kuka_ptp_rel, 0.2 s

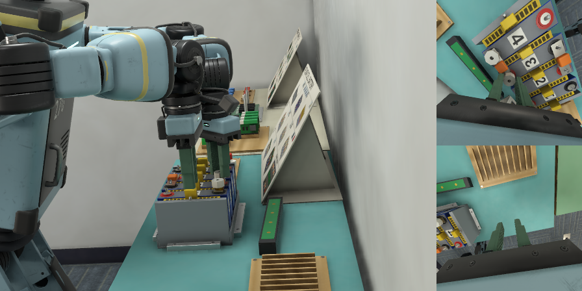R joints 124 70 -110 124 93 -85 -121, 376 -330 208, 0 -2 -100, -10 -99 2, 24. L joints 101 5 -96 88 -94 84 121, 426 -51 133, 0 0 -100, -61 79 0, 25. Torso joints 484. Base. Camera 440 -1474 572, -1 97 -26, 100 -1 -9

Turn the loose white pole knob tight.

L: PTP_REL {A1 0.15, A2 -0.01, A3 -0.18, A4 0.00, A5 0.17, A6 -0.17, A7 -10.34}
L: GRIP(13.7)
